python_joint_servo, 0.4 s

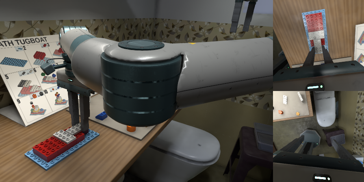R joints 123 41 -83 123 -53 99 -93, 405 -168 323, 0 0 -100, 0 -100 0, 128. L joints 79 75 -79 94 -93 92 -57, 541 570 41, -1 1 -100, 97 24 -1, 31. Torso joints 680. Camera 32 829 385, 66 -65 -38, -68 -73 5
right.servo_j([2.149, 0.713, -1.446, 2.140, -0.924, 1.735, -1.631])
right.gripper.move(0.128)
left.servo_j([1.384, 1.306, -1.372, 1.637, -1.624, 1.603, -1.001])
left.gripper.move(0.031)
torso.move(0.680)

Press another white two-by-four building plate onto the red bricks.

right.servo_j([2.147, 0.707, -1.449, 2.130, -0.926, 1.738, -1.635])
left.servo_j([1.355, 1.299, -1.383, 1.622, -1.626, 1.570, -1.012])
left.gripper.move(0.000)
torso.move(0.679)
